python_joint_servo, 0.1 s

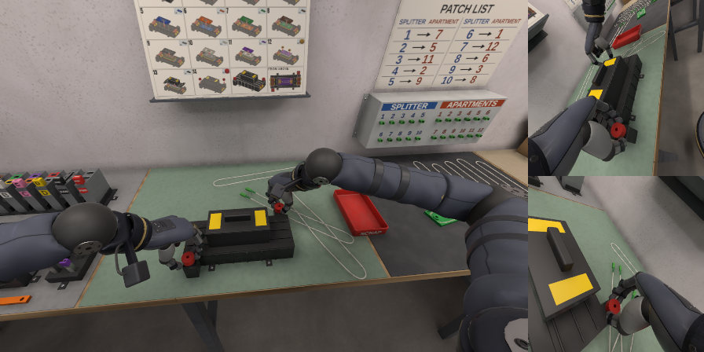R joints 66 62 -67 122 56 -70 44, 508 -218 71, 0 0 -100, 96 28 0, 19, tips 16 30 124, 24 64 125, 6 65 125, -10 40 61, -21 40 55. L joints 90 44 -96 123 75 -50 20, 435 42 71, 0 0 -100, -45 89 0, 26, tips 15 -26 124, 24 -66 126, 7 -68 125, -10 -40 66, -21 -39 60. Torso joints 643. Base. Head -20 39. Camera 130 -30 517, 73 -27 -62, -35 -94 0
right.servo_j([1.144, 1.085, -1.162, 2.131, 0.984, -1.216, 0.767])
right.gripper.move(0.019)
right.move_thumb(0.016, 0.030, 0.124)
right.move_index(0.024, 0.064, 0.125)
right.move_middle(0.006, 0.065, 0.125)
right.move_ring(-0.010, 0.040, 0.061)
right.move_little(-0.021, 0.040, 0.055)
left.servo_j([1.576, 0.768, -1.672, 2.139, 1.308, -0.872, 0.356])
left.gripper.move(0.026)
left.move_thumb(0.015, -0.026, 0.124)
left.move_index(0.024, -0.066, 0.126)
left.move_middle(0.007, -0.068, 0.125)
left.move_ring(-0.010, -0.040, 0.066)
left.move_little(-0.021, -0.039, 0.060)
torso.move(0.643)
base.move(0.000, 0.000, 0.000)
head.move(-0.357, 0.675)

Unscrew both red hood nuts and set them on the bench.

right.servo_j([1.147, 1.125, -1.151, 2.039, 1.259, -1.058, 0.273])
right.gripper.move(0.004)
right.move_thumb(0.016, 0.045, 0.119)
right.move_index(0.023, 0.056, 0.123)
right.move_middle(0.006, 0.055, 0.122)
right.move_ring(-0.010, 0.040, 0.059)
right.move_little(-0.021, 0.040, 0.054)
left.servo_j([1.561, 0.726, -1.658, 2.230, 1.018, -1.061, 0.905])
left.gripper.move(0.010)
left.move_thumb(0.016, -0.040, 0.121)
left.move_index(0.023, -0.061, 0.123)
left.move_middle(0.006, -0.060, 0.123)
left.move_ring(-0.010, -0.040, 0.064)
left.move_little(-0.021, -0.039, 0.057)
